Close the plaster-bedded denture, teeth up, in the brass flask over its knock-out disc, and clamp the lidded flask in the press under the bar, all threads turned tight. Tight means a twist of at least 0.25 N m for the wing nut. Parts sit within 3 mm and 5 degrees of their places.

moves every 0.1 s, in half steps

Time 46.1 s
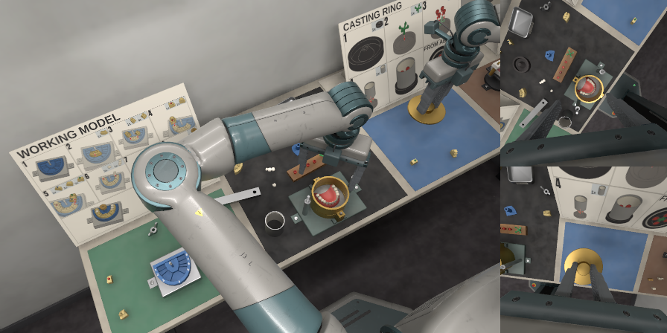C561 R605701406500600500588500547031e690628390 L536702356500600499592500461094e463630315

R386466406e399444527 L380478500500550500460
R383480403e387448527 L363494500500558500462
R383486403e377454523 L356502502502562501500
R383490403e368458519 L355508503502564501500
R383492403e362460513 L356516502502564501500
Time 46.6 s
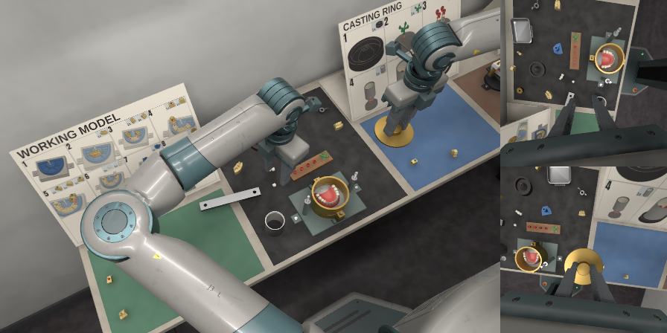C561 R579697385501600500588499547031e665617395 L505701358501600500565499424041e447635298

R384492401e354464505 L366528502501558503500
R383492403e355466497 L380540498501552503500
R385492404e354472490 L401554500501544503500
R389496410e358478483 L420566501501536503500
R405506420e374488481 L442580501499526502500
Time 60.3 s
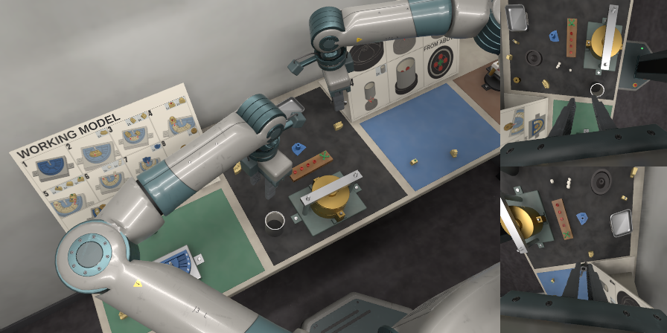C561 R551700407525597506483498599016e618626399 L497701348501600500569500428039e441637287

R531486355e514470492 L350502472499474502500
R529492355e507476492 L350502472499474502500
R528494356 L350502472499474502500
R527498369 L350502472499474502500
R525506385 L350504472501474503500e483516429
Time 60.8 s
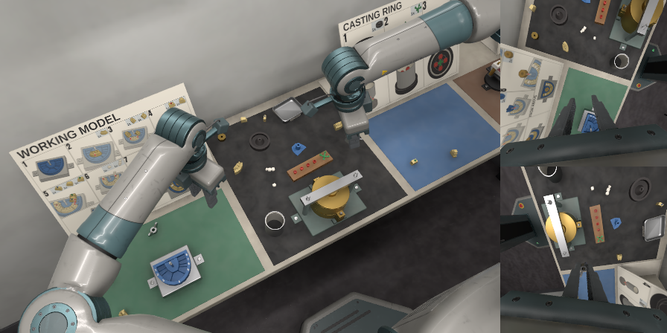C561 R556698377525597505483499598016e620619397 L462702342501600500582499443039e432642264

R521522407 L356514472501476503500e486518437
R516536427 L366524476501478503500e490518449
R510542452 L381538479499480502500
R506540474 L400550482499482502500
R504526491 L422568487501486503500
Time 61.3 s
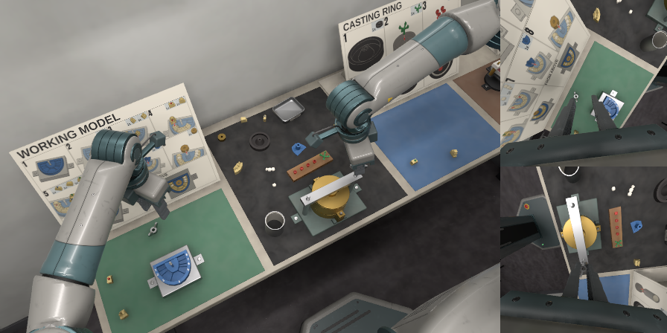C561 R558706364526597504483500599016e616620397 L434710337501600500590499457039e429647252

L440582489501490503500
R503502497 L462592492501494503500
L481592495e498534506
R503498499500498500500 L494578500501498503500e499528508
L500556500e500518511
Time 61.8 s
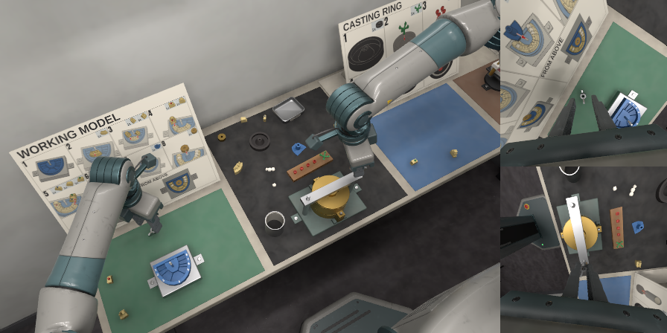C561 R558707364525597504482500598016e616621397 L427729336500600500592500461039e429654250

R504500500 L502532501
L503512499
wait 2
L503498499
hold
L504498500
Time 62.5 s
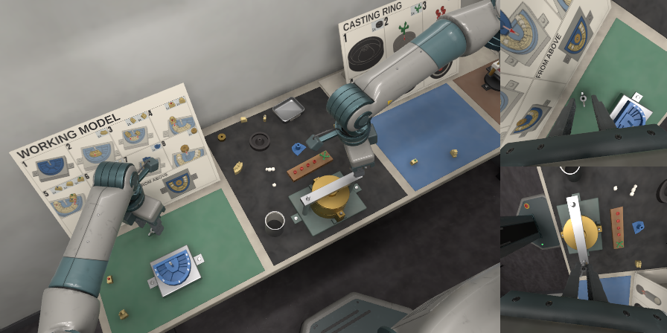C561 R558707364525597504482500598016e616622397 L427732336500600500592500461039e429656250

R504500500
hold
hold
hold
hold
R503500499 L502500501
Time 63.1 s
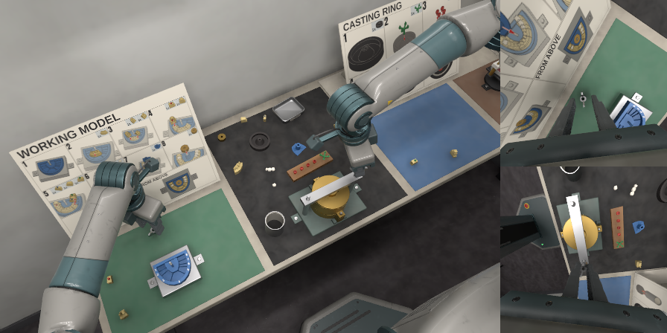C561 R559707364525597504482500598016e616622397 L427732336500600500592500461039e429656250

R503502499 L502506501
R503504499 L503510499
R502506501 L503512499
R503506499 L501512498
R503504499501500503500 L501510498
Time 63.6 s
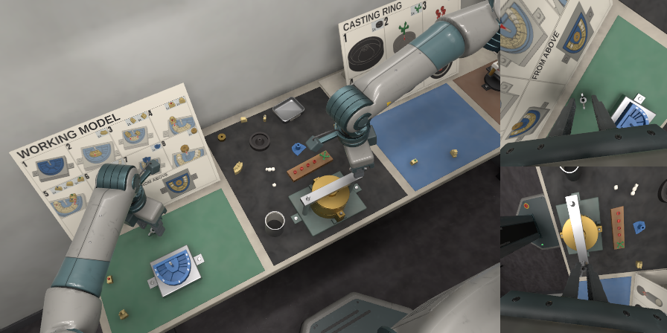C561 R559709364525597504482500598016e616622397 L427735336500600500592500461039e429657251

R503504499 L501510498
R504504500 L503510499
R504506500500500500500 L503512499
R503506499 L503512499
R502508501 L503512499
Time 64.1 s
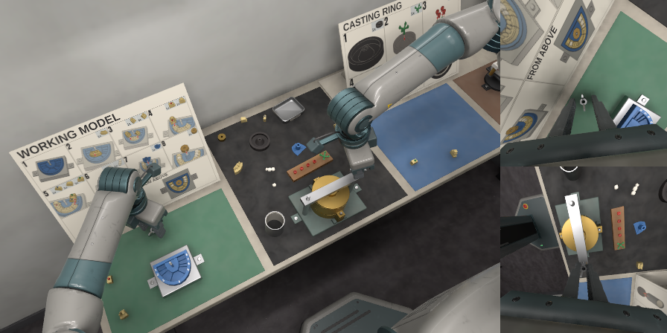C561 R559710364525597505482500598016e616623398 L427738336500600500592500461039e429658251

R503508499
R503510499500504500500 L502502501500500500460
R503506499500532500500e501502503
R503504499500566500500
R504500500500600500500 L503496499
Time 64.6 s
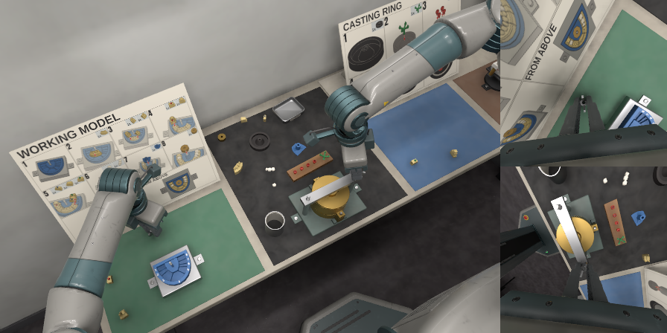C561 R559712364525597498507500600016e616624398 L427739336500600500592500461016e429658251

R504500500499620502500e540496507
R504500500500632500500
R504500500502634501500
R504500500502634501500
R504500500500630500500e565480499
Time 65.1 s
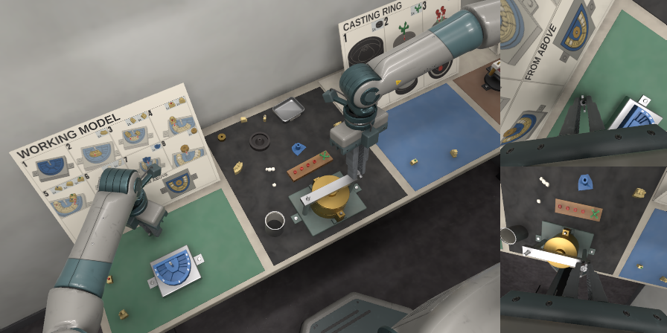C561 R559712364511597478588501547016e629622400 L427739336500600500592500461016e429658251

R504500500500592500500
R504500500501548498500
R504500500501514498500
hold
hold
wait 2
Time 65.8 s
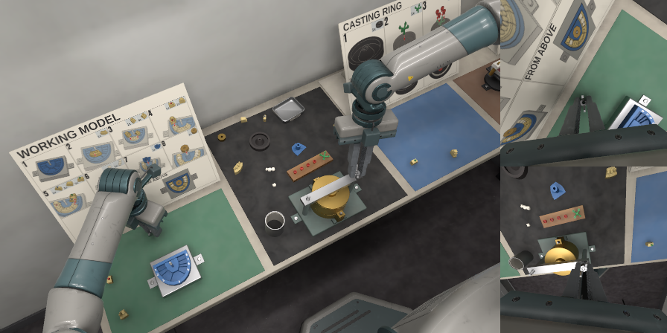C561 R559712364504597475598501518016e635619399 L427739336500600500592500461016e429658251

hold
L504496500
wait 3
R504500500501500498540
R504500500501500498540
R502500501500500500540
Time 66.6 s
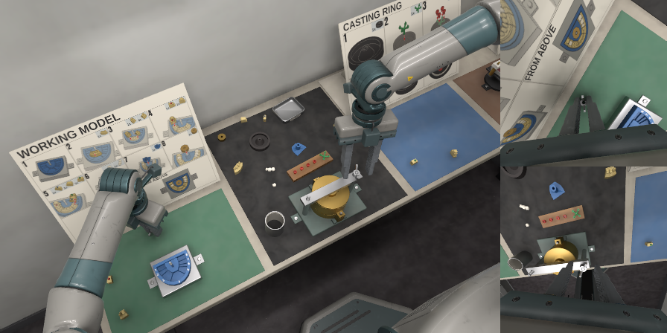C561 R559712364504597475598500518056e635619399 L427739336500600500592500461016e429658251

hold
R503498499
hold
R503496499512500502500
R503490499540500507500
R496486488552498510500
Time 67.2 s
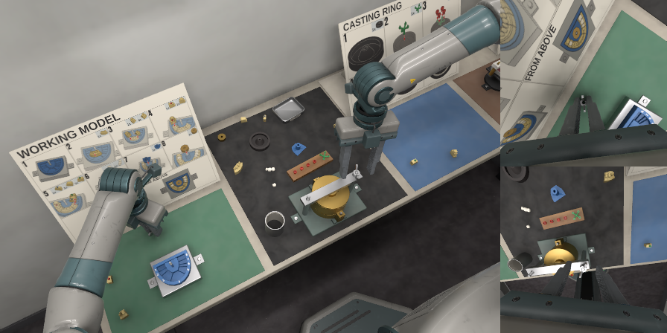C561 R559712365503598483598500517060e634616398 L427739336500600500592500461016e429658251

R487484467539492509500
R481490456517488505500
R482496459504484501500
R479500466500484500500
R469500471498484499500
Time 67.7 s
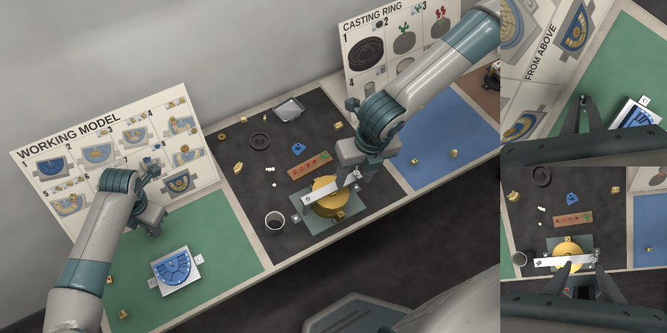C561 R555710357499600501596500526060e623606392 L427739336500600500592500461016e429658251

R461500478498484499500
R461498489500484500500
R465498512499484502500
R468498543499484502500
R476500561499484502500e508524514
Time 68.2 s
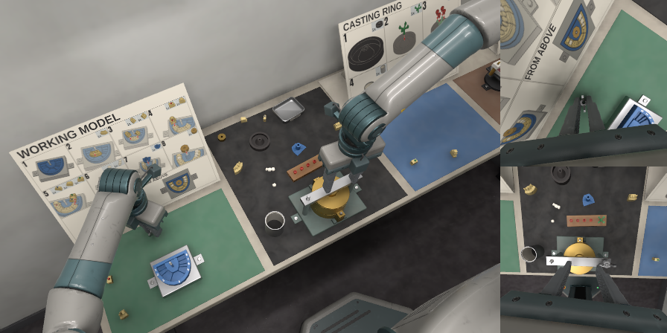C561 R546710357501600500593499538060e616609392 L427739335500600500592500461016e429658251

R489500556501484503500
R510500540501484503500
R534498528502484501500
R547498518500484500500
R548498508500484500500
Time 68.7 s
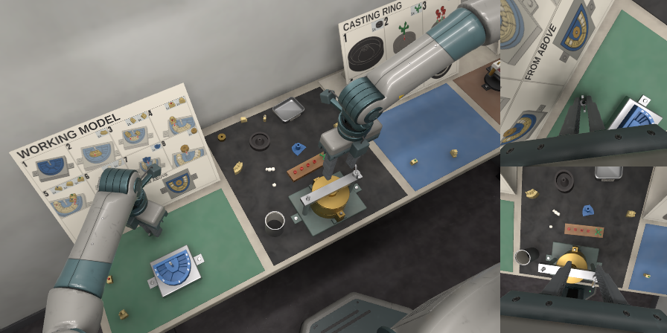C561 R548710366500600500587500549059e623611394 L427739335500600500592500461016e429659251

R548500487500484500500
R552500456502484501500
R546500436501484498500
R533498438501484498500
R507498449500484500500
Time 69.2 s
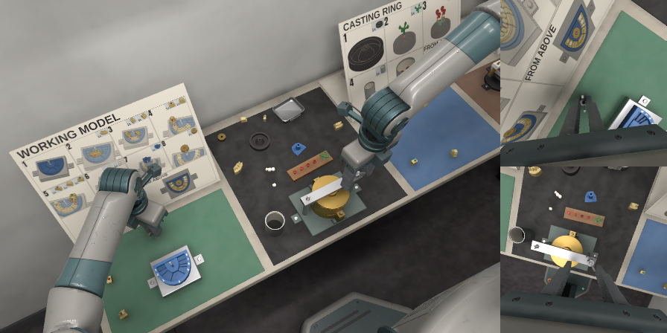C561 R558711358500600500580500559060e627610394 L427739336500600500592500461016e429659251

R483500457500486500500
R470500462498486499500e449496489
R467500474498484499500e456500491
R465498497499484502500
R455498527499484502500 L503496499
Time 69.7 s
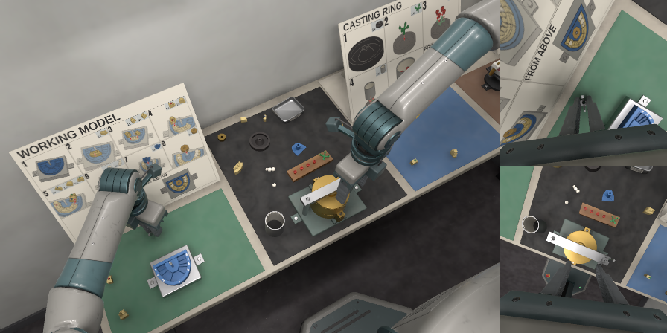C561 R552711351500600500573500569060e619609392 L427739336500600500592500461016e429659251

R454498546499484502500
R467500547499484502500
R493500540502484501500
R520500538502484501500
R536498533502484501500
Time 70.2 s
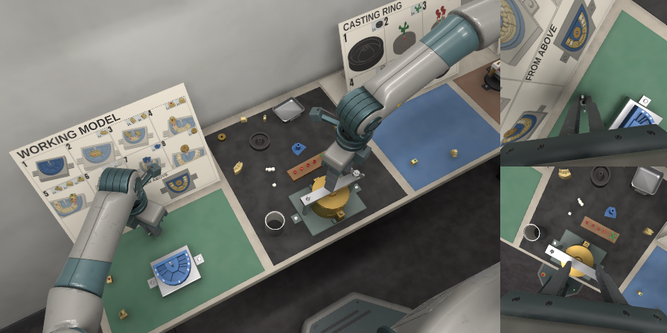C561 R547711361500600500564500577059e619614394 L427739336500600500592500461016e429659251

R542498525501484503500
R550500504500484500500
R565500476500484500500
R568500458501484498500e534490500
R554500455500484500500e519488496
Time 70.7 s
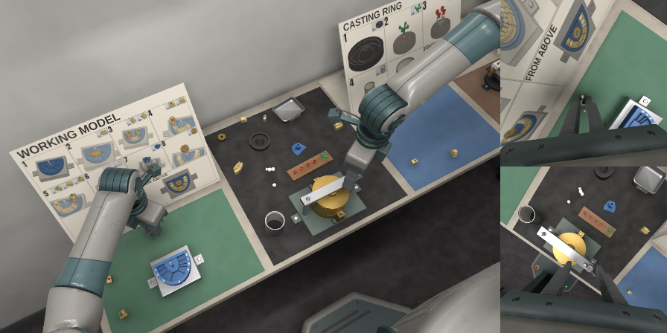C561 R558711360499600500554500584060e630614396 L427739336500600500592500461016e429659251

R527498457500486500500e493492495
R501498453500486500500
R486500454499484497500
R479500462498484499500
R467500481498484499500
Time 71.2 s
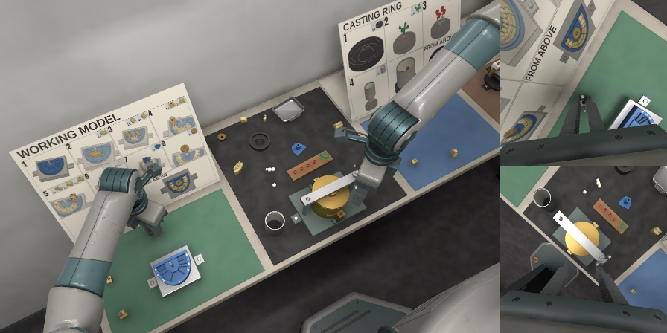C561 R559711351500600500543500590060e624612395 L427739336500600500592500461016e429658251

R447498505500484500500
R439498524500484500500
R452498530499484502500
R480500535499484502500
R505500543501484503500
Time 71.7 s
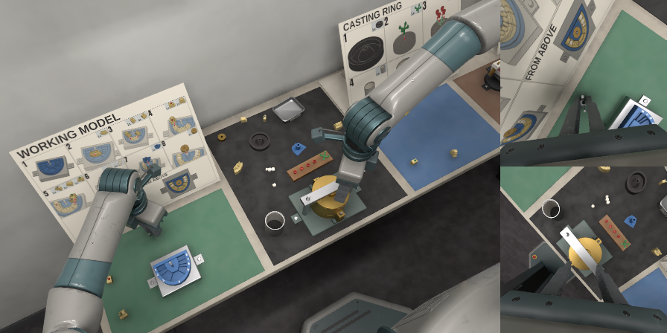C561 R549711355500600500532500595060e618616395 L427739336500600500592500461016e429658251

R521498545501484503500
R529498537502484501500e539508511
R544500519500484500500e544504509
R568500501500484500500
R579500486500486500500
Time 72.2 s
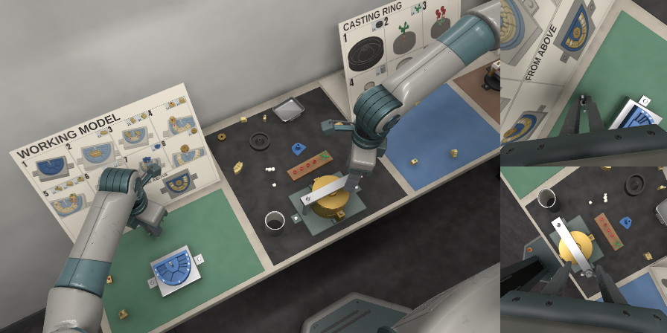C561 R556711361499600500520501598060e628617398 L427739336500600500592500461016e429659251

R568500479501486498500
R544498470501486498500
R519498456501484498500
R503500449500484500500
R493500457500484500500
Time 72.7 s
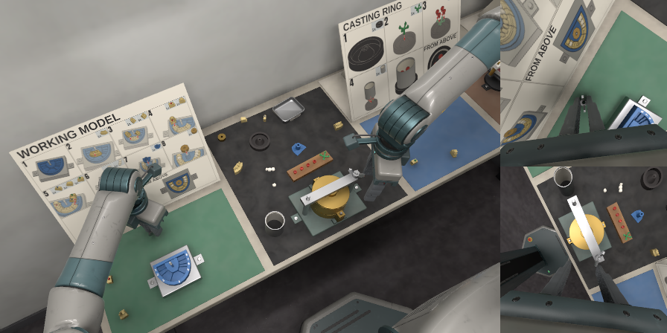C561 R564711354499600500508500600061e632616398 L427739336500600500592500461016e429659251

R476500469500484500500
R448498484498484499500e441502492
R435498496498484499500
R445500509499484502500
R468500522499484502500
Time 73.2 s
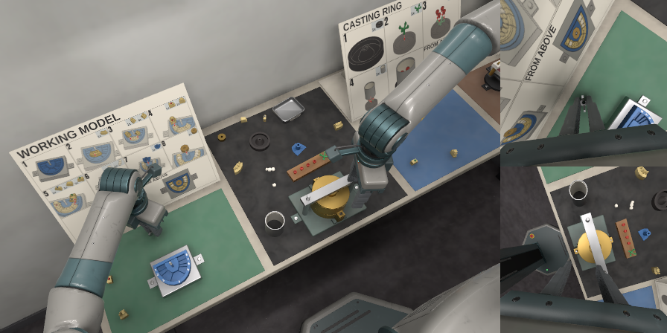C561 R555712351501600500496500600060e621616396 L427739336500600500592500461016e429659251

R488500541499484502500
R503498548499484502500
R513498544501484503500
R523500535502480501500
R536500529502470501500
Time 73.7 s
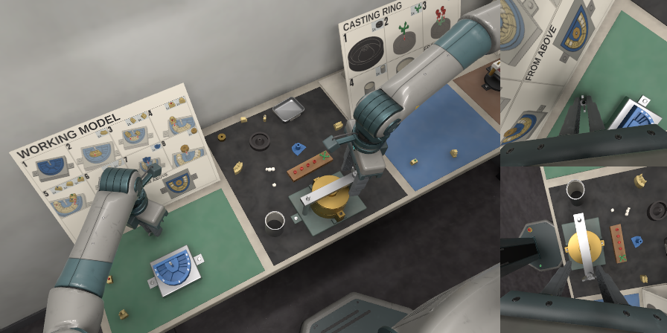C561 R554712359500600499483500599060e626620399 L427739336500600500592500461016e429659251

R538502528502450501500
R527504525502424501500e532520510
R512506520500420500500
R501504509501446498500
hold
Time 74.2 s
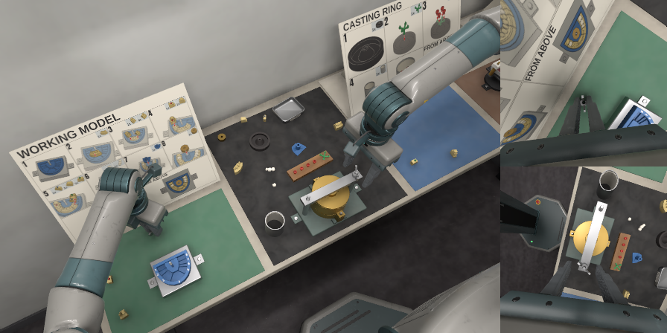C561 R559713364500600500440500580060e633624401 L427739336500600500592500461016e429659251

hold
R503498499
hold
R504500500499492502500
R503500499499478502500
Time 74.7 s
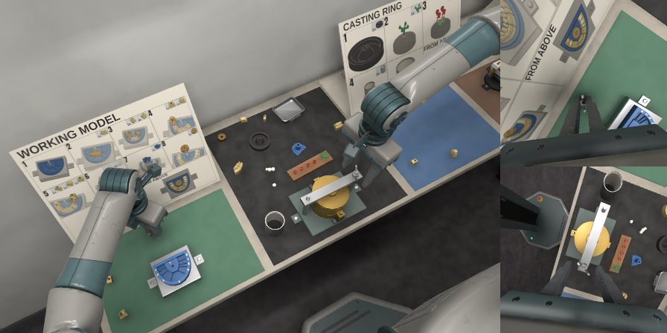C561 R559713364500600500437500578060e633624401 L427739336500600500592500461016e429659251

R503502499500454500500
R503502499500428500500
R503504499500416500500e498520506
R503504499500424500500
R503502499500448500460
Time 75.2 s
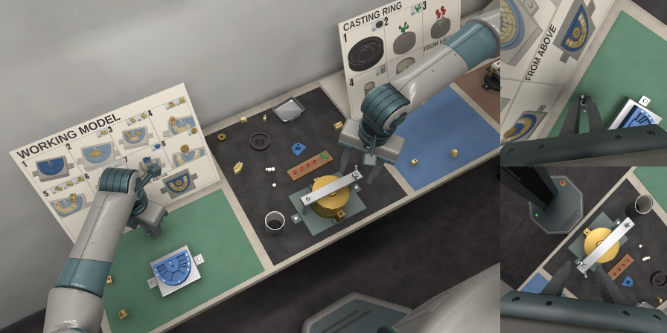C561 R559714364500600500408500539060e633628402 L427739336500600500592500461016e429659251

R503500499500472500460
R502498501500490500460
R502498501502498501481
hold
hold
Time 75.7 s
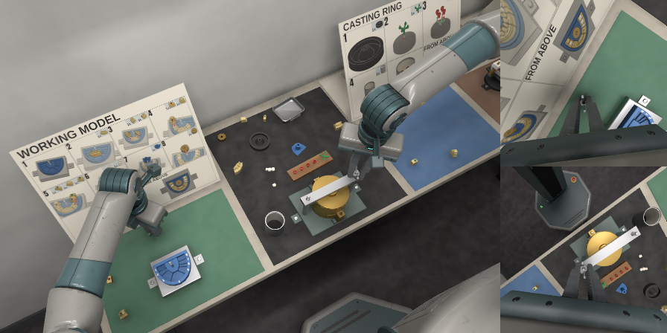C561 R559714364500600500404500527015e633628402 L427739336500600500592500461016e429659251

R503498499500508500500
R503498499500522500500
R503498499500544500500
R503498499499570502500e500488496
R503498499499590502500
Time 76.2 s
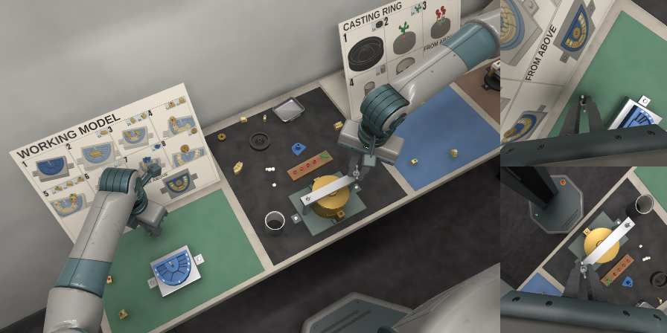C561 R559714364500600500413500549015e632627402 L427739336500600500592500461016e429659251

R503498499500602500500
R503498499500608500500e496482494
R503498499500610500500
R503498499500610500500e497478492
R503498499500608500500
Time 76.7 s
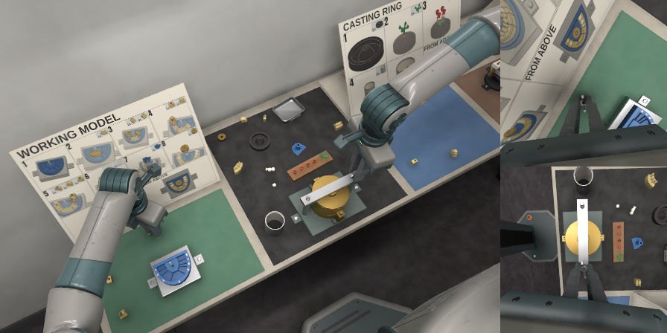C561 R559714364500600500477500597015e632623400 L427739336500600500592500461016e429659251

R503498499500608500500
R503498499500610500500e495478492
R502498501500610500500
R502498501500606500500
R502498501500596500500e495480492
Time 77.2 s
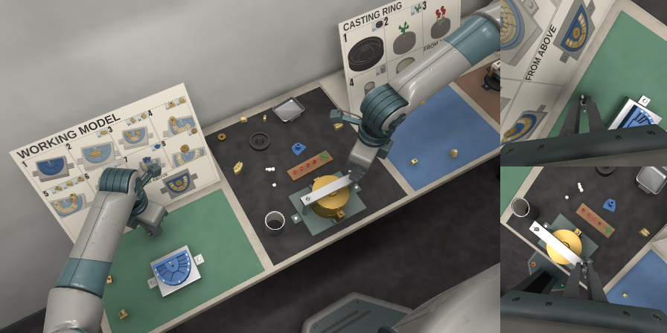C561 R559714364500600500557500582015e631618398 L427739336500600500592500461016e429659251

R502498501500576500500
R504498500500552500500
hold
R503498499502512501500
hold
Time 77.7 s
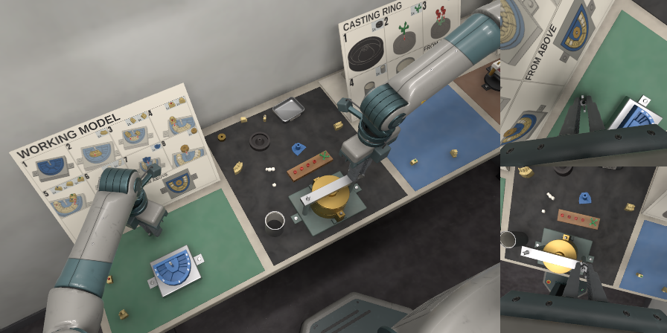C561 R559714364500600500582500557015e631615397 L427739336500600500592500461016e429659251

hold
hold
R503498499500502500523 L503484499
R503496499 L503468499
R504486500 L503440499
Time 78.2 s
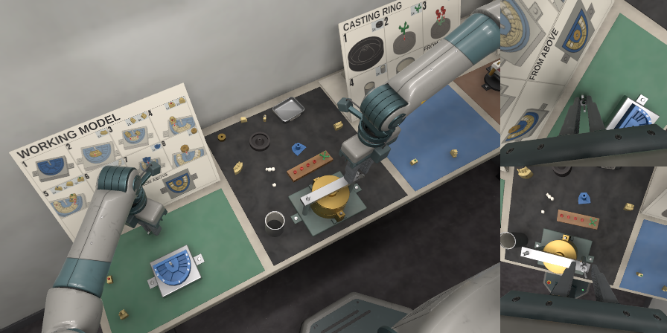C561 R559714364500600500583500556038e631615397 L427736336500600500592500461016e429658251

R506474500 L503418499
R513454505 L509394499
R524438509 L521382502e503452508
R548438519 L543384504
R573450526 L568394507
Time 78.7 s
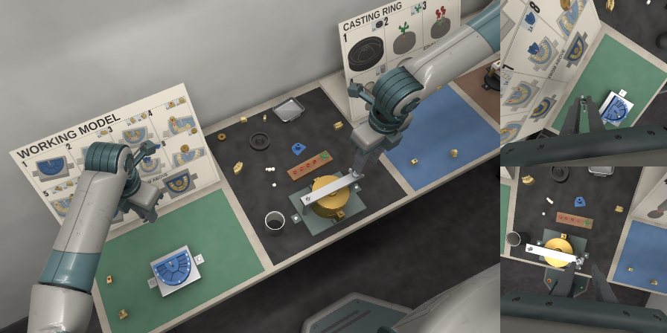C561 R564703367500600500583500556038e638610395 L431713336500600501592500461016e429649250

R601474539e619504497 L596414512498498499500
R619490548e635520495 L618432516498496499500
R626502551e645534492 L635454518498494499500
R625506549e643540485 L644470517
R612506544e626540480 L648484517501496498500
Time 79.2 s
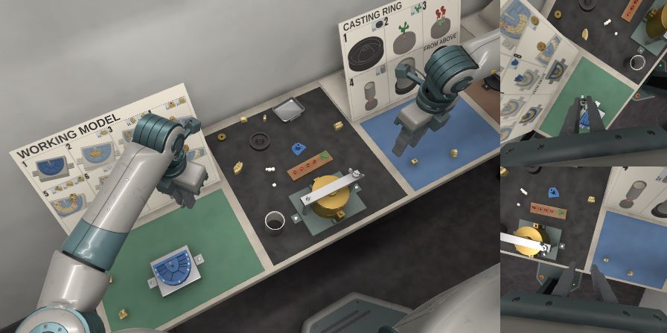C561 R589702377499600500583501556038e668615393 L459701340499600500593501464016e431642258

R593504536e605534479 L651492516501496498500
R567502526 L651496516499494497500
R545502516 L650496518e530474593
R525502508 L649496520499496497500e537472598
L650496518501496498500
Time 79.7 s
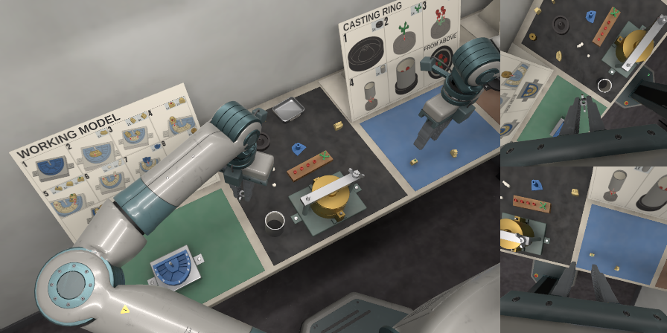C561 R602703382500600500583501556038e685621389 L492700344499600500595501467016e437636277

L648496517501494498500
L644496515
L630500514501496498500
R501498498 L612508511e555486584
L587522508501498498500
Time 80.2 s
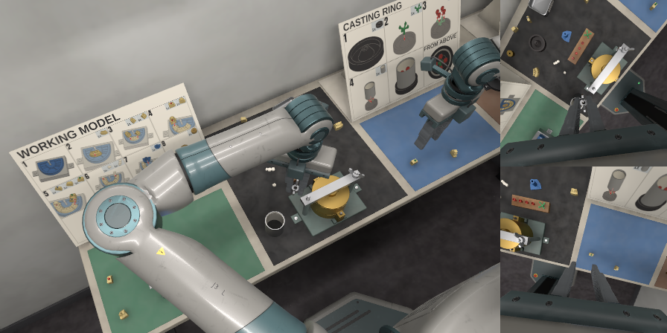C561 R602703382500600500583500556038e685621389 L521700347499600500595501470016e449631299

L568536507501498498500
L544542502
L522538500
L507522498
L501510496
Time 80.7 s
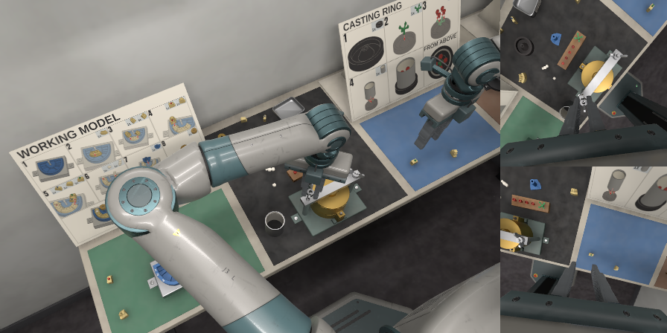C561 R602703382500600500583500556038e685621389 L528708348500600500596500471016e454634307

hold
hold
L499498497
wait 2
L497498497
R497496497 L495500496
L495500496
